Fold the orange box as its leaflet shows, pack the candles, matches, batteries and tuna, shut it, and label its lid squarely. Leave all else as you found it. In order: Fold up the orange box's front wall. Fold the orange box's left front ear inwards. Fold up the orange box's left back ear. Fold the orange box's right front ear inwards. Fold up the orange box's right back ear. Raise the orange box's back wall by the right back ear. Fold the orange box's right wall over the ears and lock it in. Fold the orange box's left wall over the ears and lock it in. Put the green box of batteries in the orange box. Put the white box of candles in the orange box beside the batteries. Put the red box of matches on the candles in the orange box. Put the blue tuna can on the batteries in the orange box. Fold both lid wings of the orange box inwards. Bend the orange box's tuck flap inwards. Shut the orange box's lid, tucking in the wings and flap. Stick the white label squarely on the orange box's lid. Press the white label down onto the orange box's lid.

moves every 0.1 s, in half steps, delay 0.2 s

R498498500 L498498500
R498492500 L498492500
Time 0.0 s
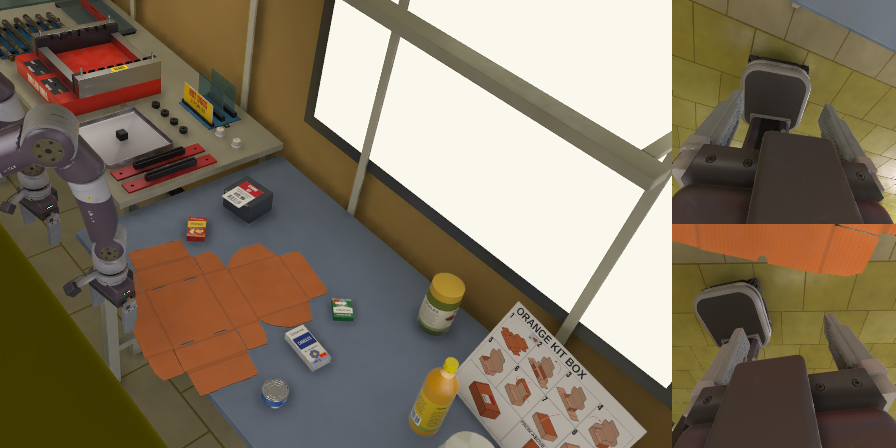C541 R425813500499600500579501439094e405689495 L364823570499600500579500439094e340701561

R498478500e500480500 L498478500e500480500
R496462499e502464500 L498464500e502466500
R496456499e502458500 L498456500e502458500
R498460500e502462500 L498460500e502460500
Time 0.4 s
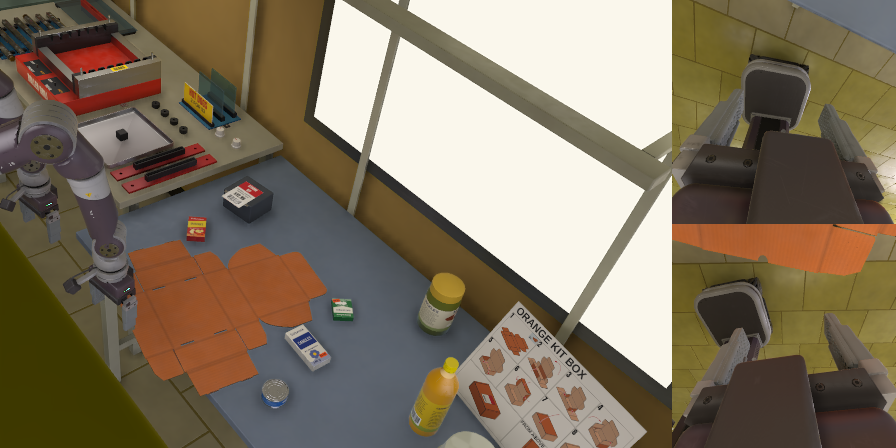C541 R425810500499600500579501439094e404687495 L364819570499600500579500439094e339699561

R498466500e504468501 L498468500e502468500
R498484500 L498484500e502486500
L498494500
hold
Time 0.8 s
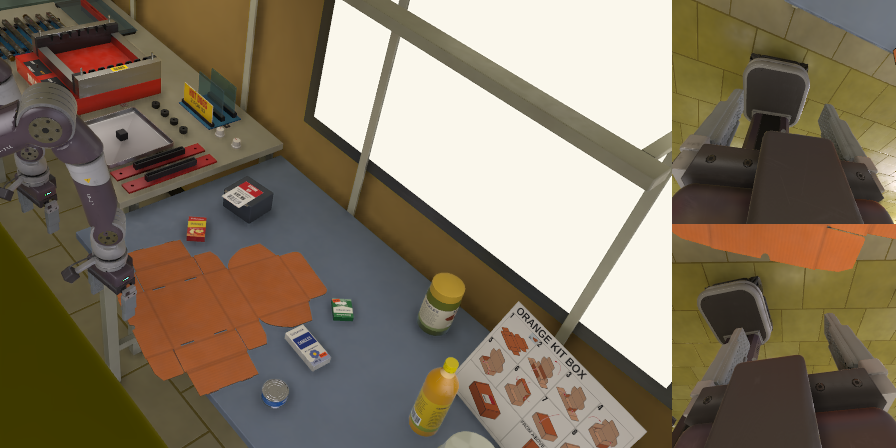C541 R425802500499600500579501439094e405678495 L364812570499600500579500439094e340690561

hold
hold
R486506532500484500500 L491506495500516500492
R477518566500468500495 L485512492500532500483
R474522577500464498500 L481514491500536500500
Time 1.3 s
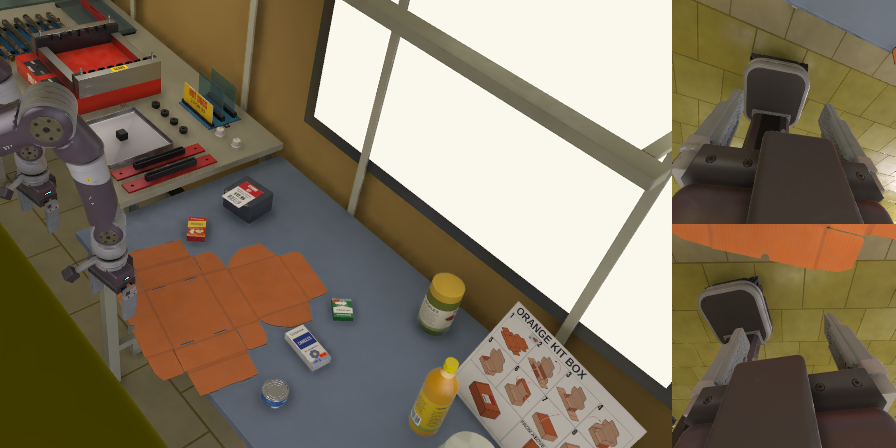C541 R425802500499600500579501439094e405678495 L364812570499600500579500439094e340690561

R474522577502462498494 L481514489500536498491
R474522577502462500500 L481514487500538498500
R472520577500462500497 L481514489500538500492
R474520577502462500500 L481516489500536500500
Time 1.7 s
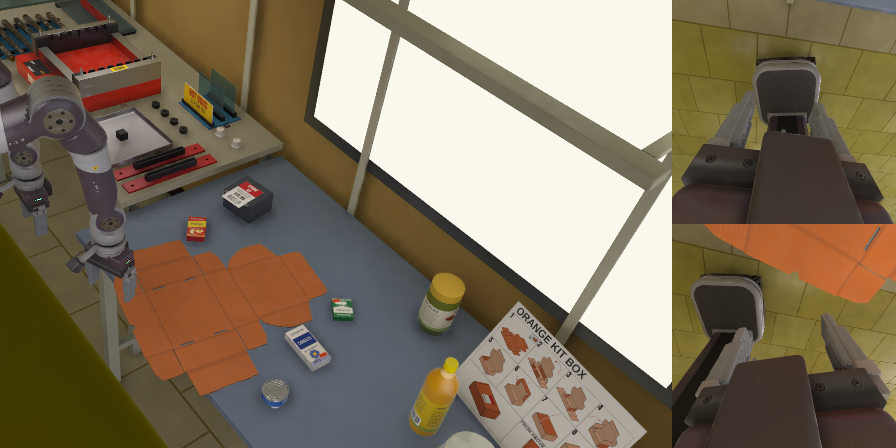C541 R421807515500600499592500461086e404682508 L361815568500600500561500421068e341691561

R474522577502462500500 L481516489500536500491
R474522575502464500500 L481514489500536500500
R472520577502464500495 L481514489500536500492
R472520577502462500500 L483514490500536500500
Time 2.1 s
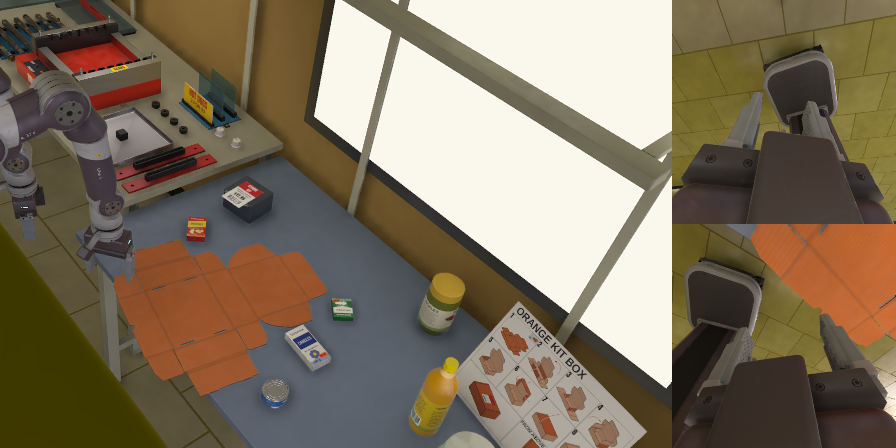C541 R416812532499600499599500489083e401687521 L358819565500600500535500407051e342694560

R474522577502462498500 L483514490500536500491
R474522577502462498500 L481514487500536500500
R474522577502462500495 L481514487500536498492
R474520577502464500500 L481514489500536498500
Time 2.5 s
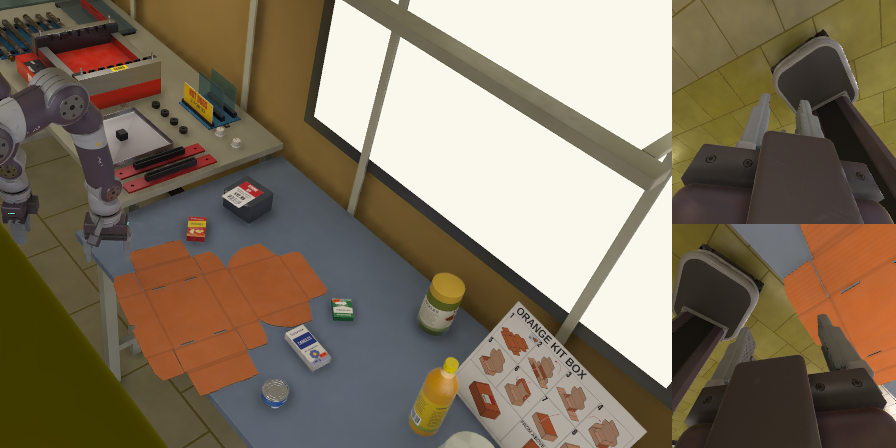C541 R410818549500600499598500517078e396693533 L354822563500600500508500400034e343696560

R474522577502462500497 L481516489500538500491
R474522577502462500500 L483516490500538500500
R474520575500462500500 L481514487500536500492
R474520577502462498500 L481514487500536500500
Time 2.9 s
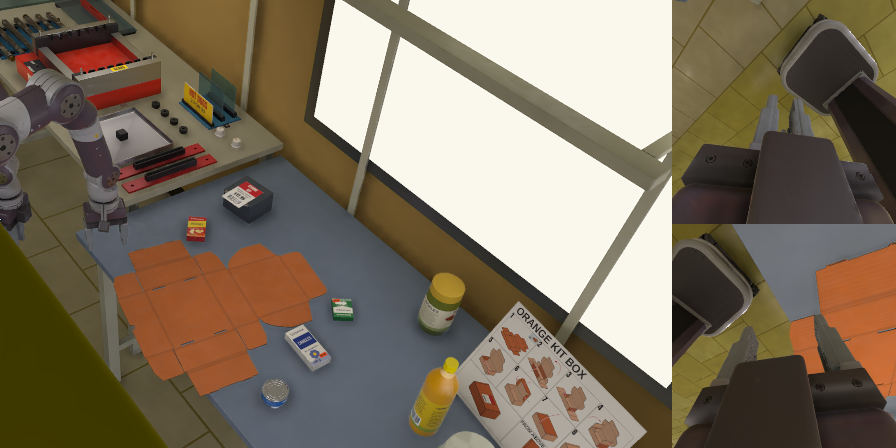C541 R405823566500600499590500544070e391701543 L350826561500600500479500402017e343699559

R474522577502462498495 L481514489502536500492
R476522575502464500500e487526520 L481514489502536498500e468518486
R477518570502466500500e493522521 L483514490500534500500e475516489
R484512542500478500500e491520521 L491508493500522500500e489510494
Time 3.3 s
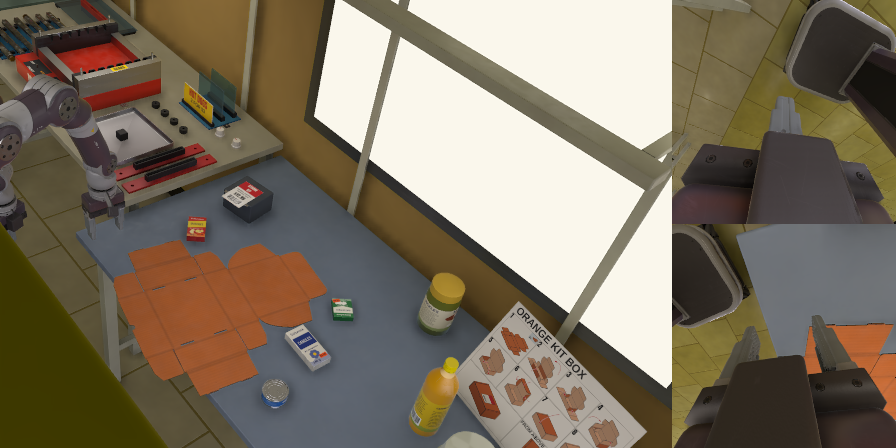C541 R400828582501600499573500568065e385710551 L347830559500600500453500412000e339703557

R494504515e492518501 Le498502500
hold
hold
hold
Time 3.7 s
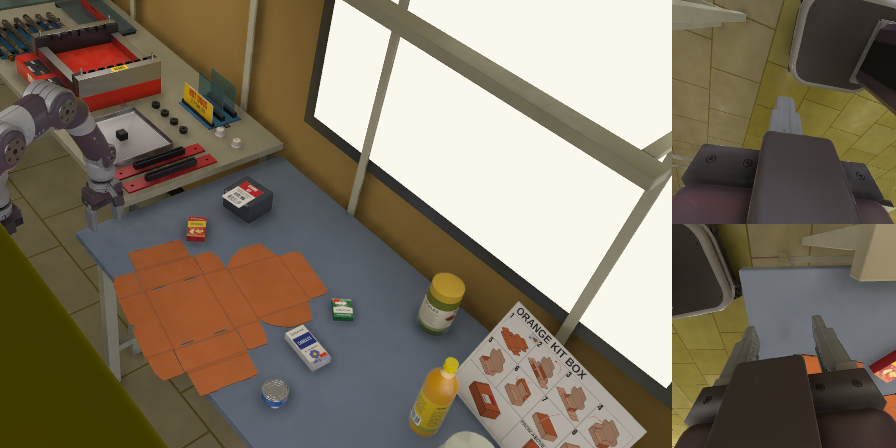C541 R397831592500600499561501579065e383716555 L345832557500600500439500421000e336705555

hold
hold
L496498499
R500496498
L498498498
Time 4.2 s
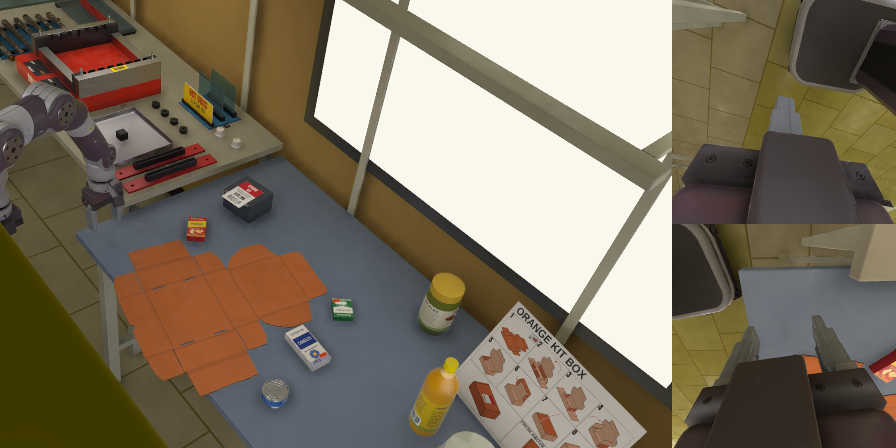C541 R397831592500600500561500579065e383716555 L345832557500600500439500421000e336705555

hold
hold
hold
B502497498
B506490491
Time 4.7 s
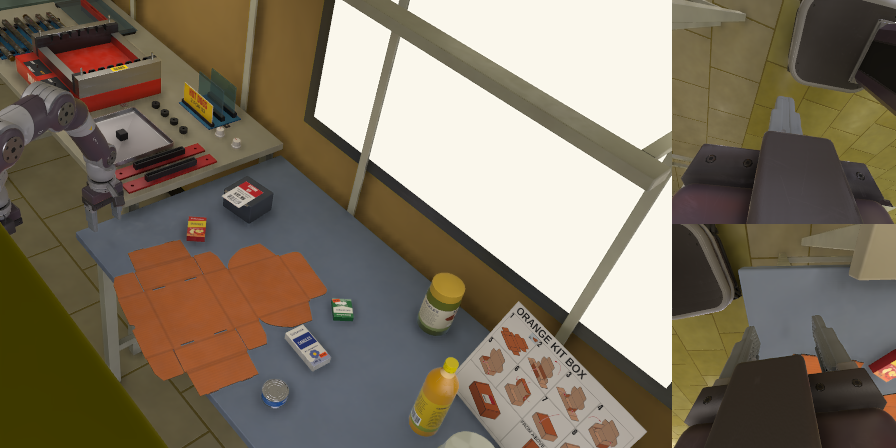C541 R397831592500600500561500579065e383716555 L344832557500600500439500421000e336705555

B512479481
B518468471
B523459462
B526452456
